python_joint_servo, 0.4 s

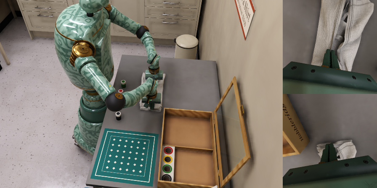R joints 76 49 -98 108 91 -77 -5, 428 -208 41, 5 10 -99, -100 1 -5, 2. L joints 61 12 -80 90 84 -96 14, 428 -28 38, 6 -18 -98, -100 -1 -6, 2. Torso joints 351. Base. Camera 497 -1266 1261, -9 69 -72, 99 11 -1
right.servo_j([1.319, 0.855, -1.716, 1.878, 1.583, -1.345, -0.087])
right.gripper.move(0.002)
left.servo_j([1.058, 0.216, -1.400, 1.577, 1.459, -1.677, 0.242])
left.gripper.move(0.002)
torso.move(0.351)
base.move(0.000, 0.000, 0.000)

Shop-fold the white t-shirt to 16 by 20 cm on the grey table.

right.servo_j([1.301, 0.846, -1.723, 1.879, 1.542, -1.335, -0.068])
right.gripper.move(0.012)
left.servo_j([1.043, 0.218, -1.406, 1.576, 1.438, -1.663, 0.238])
left.gripper.move(0.017)
